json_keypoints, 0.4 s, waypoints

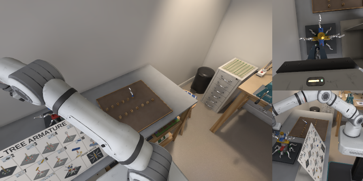R 661 267 248, 2 -39 -92, -100 0 -3, 13. Base. Camera -10 104 781, 57 -39 -72, -57 -82 0
{"arm": {"points": [658.1, 313.5, 358.9, 677.7, 267.1, 248.7, 644.4, 267.3, 247.8]}, "base": [0.0, 0.0, 0.000]}

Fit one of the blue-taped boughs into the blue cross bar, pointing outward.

{"arm": {"points": [634.9, 325.5, 333.5, 658.2, 280.4, 223.6, 626.3, 275.3, 223.7]}, "base": [0.1, 0.0, 0.000]}
